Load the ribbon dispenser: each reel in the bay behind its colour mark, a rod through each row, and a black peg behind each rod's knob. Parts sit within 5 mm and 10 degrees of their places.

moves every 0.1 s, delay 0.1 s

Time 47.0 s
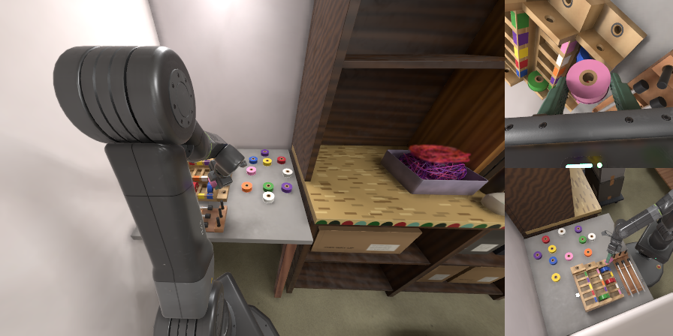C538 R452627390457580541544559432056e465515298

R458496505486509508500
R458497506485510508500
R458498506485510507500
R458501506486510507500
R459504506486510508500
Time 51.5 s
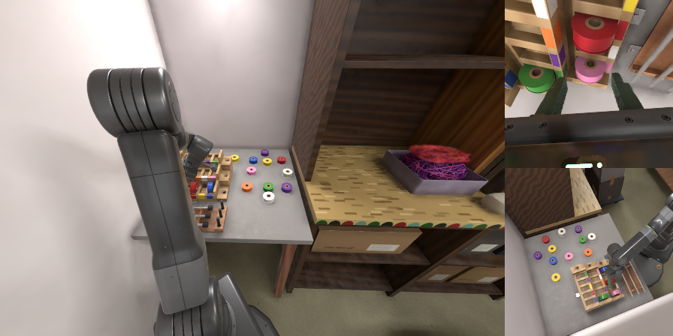C538 R419631396447583516514527405060e455521316

R533496495513489494500
R533498496513489494500
R533499496513489494500
R533499496513489494500
R533500496514488494500
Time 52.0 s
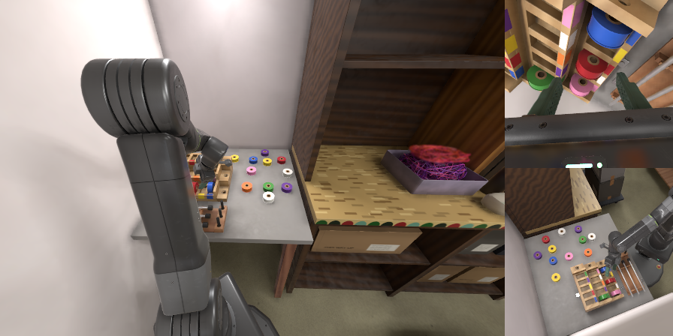C538 R437629394451583527537547420073e461518308

R533501496514488494500
R532502496513489494500
R532502497513489494500
R532502497513489494500
R533503496513489493500
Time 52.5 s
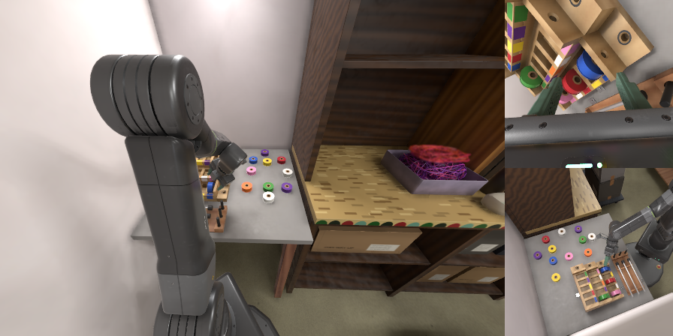C538 R455630393453580538558560444073e467517306

R533504496513489491500
R533504496512491489500
R534505496511492488500
R534505496510492487500
R534505497509493486500
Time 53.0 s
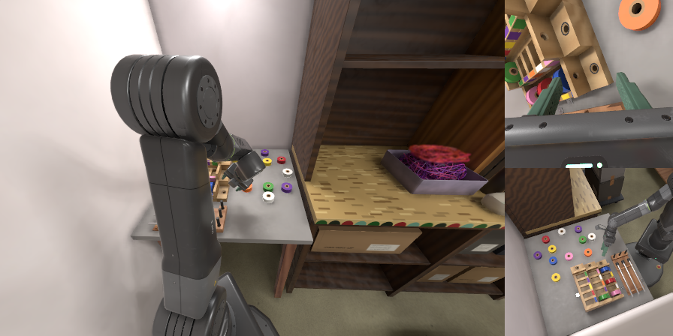C538 R474632391459578548576558471073e473517305

R533506496510493485500
R533506496510493485500
R533506497510494486500
R533507497510494486500
R533507496509493485500
